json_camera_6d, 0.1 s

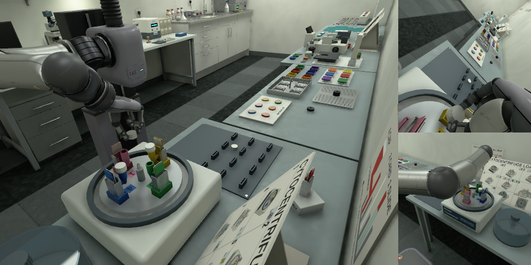R -164 1 550, 5 84 54, 67 -42 61, 9, tips 13 25 104, 12 56 105, 6 37 54, -8 35 49. Base. Camera 489, -5 -85 -52
{"arm": {"position": [-0.164, 0.001, 0.550], "rotation": [-0.741, -0.332, 0.584, 0.670, -0.424, 0.609], "gripper": 0.009, "thumb": [0.013, 0.025, 0.104], "index": [0.012, 0.056, 0.105], "middle": [0.006, 0.037, 0.054], "ring": [-0.008, 0.035, 0.049]}, "base": [0.000, 0.000, 0.000]}

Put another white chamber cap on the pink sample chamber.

{"arm": {"position": [-0.181, 0.023, 0.536], "rotation": [-0.811, -0.293, 0.507, 0.585, -0.450, 0.675], "gripper": 0.000, "thumb": [0.014, 0.033, 0.102], "index": [0.014, 0.047, 0.103], "middle": [0.006, 0.037, 0.054], "ring": [-0.008, 0.035, 0.049]}, "base": [0.000, 0.000, 0.000]}
